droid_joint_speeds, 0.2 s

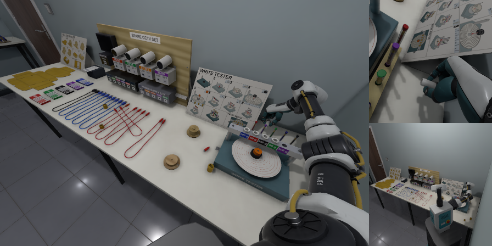R joints 35 71 50 82 -84 -58, 376 -716 91, -9 -6 -99, 93 34 -11, 3, tips 16 36 124, 16 64 125, 7 44 63, -10 41 57, -21 41 51. Torso joints 272. Base. Camera 114 -46 576, 64 -35 -68, -45 -89 4

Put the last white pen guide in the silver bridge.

[0.35, 0.11, 0.14, -0.13, -0.36, 0.22, 1.00, 0.000, 0.000, 0.000, 0.000, 0.000, 0.000, 0.000, 0.000, 0.000, -0.001, 0.006, -0.003, 0.000, 0.000, 0.000, 0.000, 0.000, 0.000, 0.00]
